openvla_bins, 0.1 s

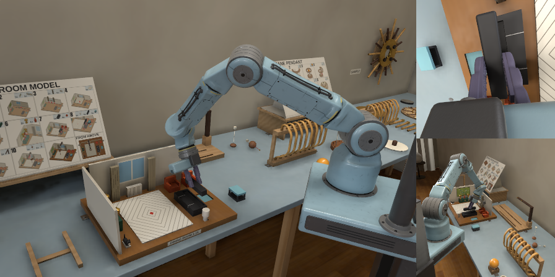R -36 146 1196, 31 95 3, -83 28 -48, 20. Base. Camera 702, 7 -91 -40

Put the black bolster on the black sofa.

127 136 131 128 128 127 0 128 128 128
